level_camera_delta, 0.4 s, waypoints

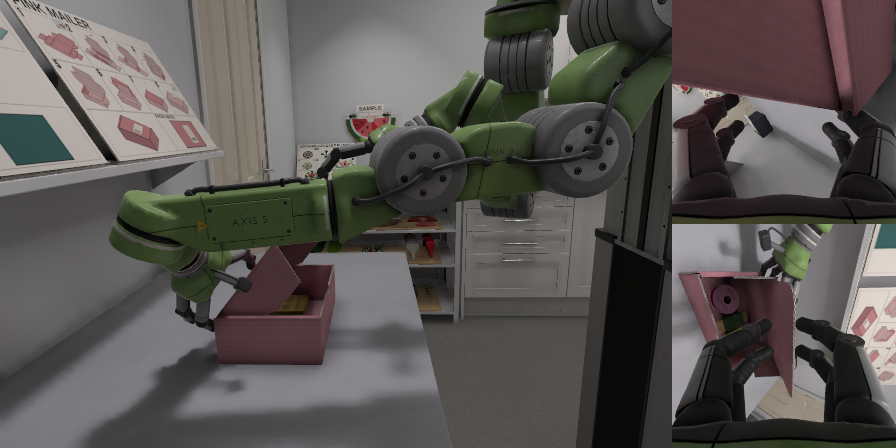R -12 97 663, -86 51 6, -51 -86 4, 25, tips 18 -20 146, 18 21 147, -18 21 147, -18 -21 147. L -200 255 669, 6 62 78, -45 72 -53, 100, tips 19 58 146, 18 -58 147, -18 -58 147, -18 57 147. Base. Camera 1215, -1 22 98, 100 4 0

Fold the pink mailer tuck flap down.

R465510500500499485485t500508500i500492500m500492500r500508500 L499501499500498498501t500500500i500499500m500499500r500500500 B500500500
